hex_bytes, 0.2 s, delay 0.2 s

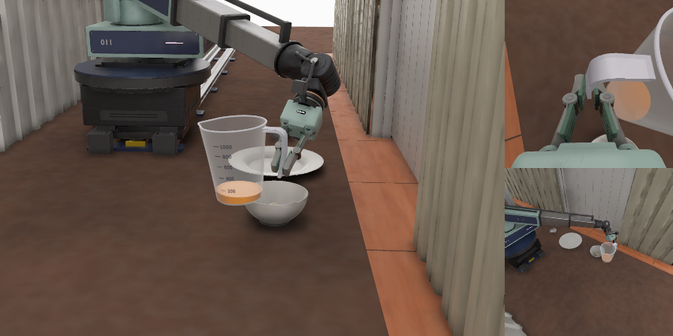R 57 363 1071, -37 62 -69, -92 -16 36, 11. Base. Camera 554, 0 33 95, 100 0 0

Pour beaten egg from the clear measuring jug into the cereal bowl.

71A6A065B8D381A7EAFF5800800800
